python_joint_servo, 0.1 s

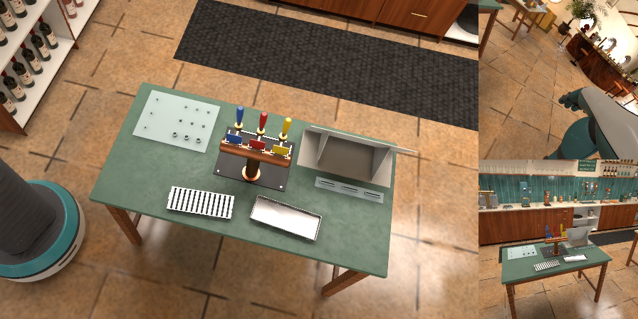R joints 35 41 77 54 -66 -21, 599 -486 255, 24 5 -97, 95 19 25, 96, tips 15 -12 123, 21 106 124, 4 106 125, -12 107 121, -28 104 102. Torso joints 437. Base. Camera 1243 -4 1552, -19 41 -89, 85 53 6
arm.servo_j([0.614, 0.719, 1.343, 0.939, -1.160, -0.361])
arm.gripper.move(0.096)
arm.move_thumb(0.015, -0.012, 0.123)
arm.move_index(0.021, 0.106, 0.124)
arm.move_middle(0.004, 0.106, 0.125)
arm.move_ring(-0.012, 0.107, 0.121)
arm.move_little(-0.028, 0.104, 0.102)
torso.move(0.437)
base.move(0.000, 0.000, 0.000)

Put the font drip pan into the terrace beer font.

arm.servo_j([0.618, 0.718, 1.335, 0.939, -1.159, -0.366])
base.move(0.002, -0.002, 0.005)
